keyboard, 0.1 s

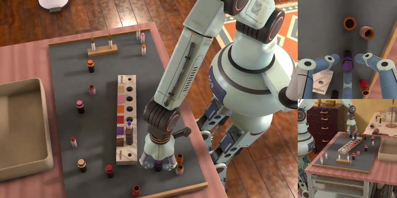R 47 1014 533, 1 100 0, -10 0 -100, 35, tips 0 -26 146, 22 13 147, -22 13 146. Base. Camera 1073, 1 79 61, 100 -2 0

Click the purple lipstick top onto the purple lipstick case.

> f6
